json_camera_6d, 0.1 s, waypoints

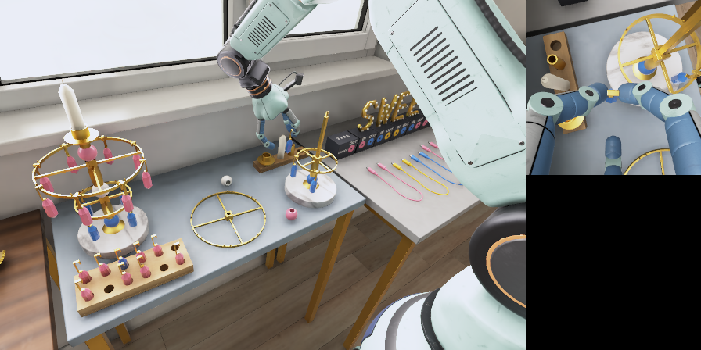R 71 -117 803, 49 56 67, -12 81 -58, 42, tips 0 -14 147, 11 7 147, -52 30 146. Base. Camera 574, 7 -78 -62
{"arm": {"position": [0.071, -0.117, 0.803], "rotation": [0.865, -0.200, -0.460, -0.121, 0.806, -0.579], "gripper": 0.042, "thumb": [0.000, -0.014, 0.147], "index": [0.011, 0.007, 0.147], "middle": [-0.052, 0.030, 0.146]}, "base": [0.000, 0.000, 0.000]}

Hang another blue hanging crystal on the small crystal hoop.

{"arm": {"position": [0.129, -0.126, 0.852], "rotation": [0.764, -0.066, -0.642, -0.398, 0.736, -0.548], "gripper": 0.039, "thumb": [0.000, -0.013, 0.145], "index": [0.010, 0.005, 0.146], "middle": [-0.052, 0.030, 0.146]}, "base": [0.000, 0.000, 0.000]}
